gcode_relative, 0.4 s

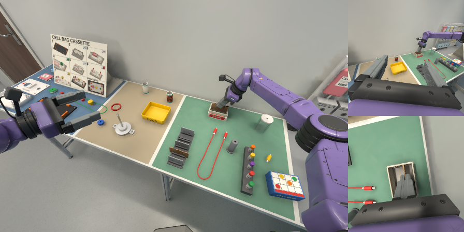R 676 -318 59, 18 34 -92, 89 -46 0, 2. L 484 212 303, 59 -79 -16, -81 -57 -13, 94. Base. Camera 128 -9 622, 66 -8 -75, -11 -99 0

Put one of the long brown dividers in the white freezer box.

T1 G91 G1 X0.2 Y0.0 Z-9.5 A0.0 B0.0 C0.0 S0.0
